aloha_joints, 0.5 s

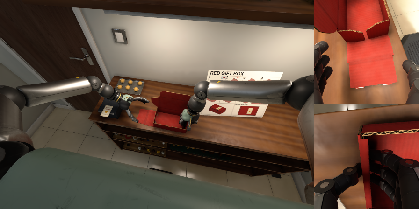R joints 86 24 -114 100 -64 -12 75, 485 -106 34, 6 0 -100, 2 100 0, 3, tips 0 -11 142, 23 11 145, 0 10 145, -23 10 145. L joints 62 61 -90 95 -40 27 105, 490 189 77, 1 -75 -66, -95 19 -24, 120, tips 0 69 145, 23 -67 147, 0 -68 146, -23 -66 147. Torso joints 841. Base. Head 11 55. Camera 124 15 707, 56 11 -82, 19 -98 0
[1.086, 1.071, -1.568, 1.653, -0.703, 0.471, 1.840, 0.95, 0.000, 0.069, 0.145, 0.023, -0.067, 0.147, 0.000, -0.068, 0.146, -0.023, -0.066, 0.147, 1.493, 0.420, -1.997, 1.737, -1.112, -0.208, 1.316, 0.03, 0.000, -0.011, 0.142, 0.023, 0.011, 0.145, 0.000, 0.010, 0.145, -0.023, 0.010, 0.145, 0.841, 0.000, 0.000, 0.000, 0.191, 0.959]

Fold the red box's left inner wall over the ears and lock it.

[1.130, 1.154, -1.586, 1.760, -0.688, 0.378, 1.552, 0.71, 0.000, 0.057, 0.145, 0.023, -0.046, 0.147, 0.000, -0.048, 0.146, -0.023, -0.045, 0.147, 1.482, 0.411, -2.002, 1.720, -1.106, -0.207, 1.312, 0.00, 0.000, 0.013, 0.129, 0.023, 0.001, 0.141, 0.000, -0.003, 0.140, -0.023, -0.004, 0.140, 0.840, 0.000, 0.000, 0.000, 0.189, 0.957]
